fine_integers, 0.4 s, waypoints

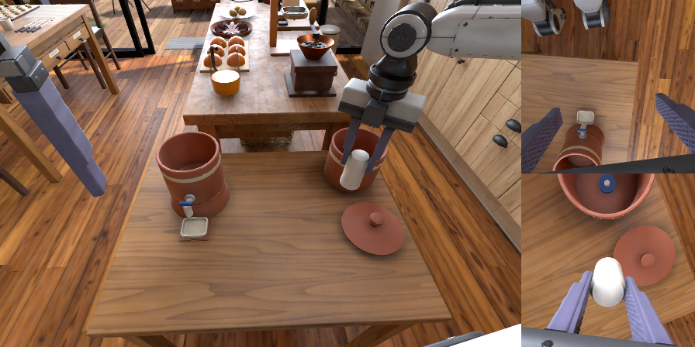R 471 -324 205, 0 0 -100, -74 -67 0, 43. L 360 170 391, 0 0 -100, 0 100 0, 128. Base. Head -15 47. Camera 147 -21 589, 66 -18 -73, -26 -97 0
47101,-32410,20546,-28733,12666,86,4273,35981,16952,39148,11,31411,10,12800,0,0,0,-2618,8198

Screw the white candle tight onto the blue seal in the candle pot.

56734,-39949,22809,-28761,12696,-58,3275,35961,16959,39194,16,31412,5,12800,-1,-3,3,-2625,8183
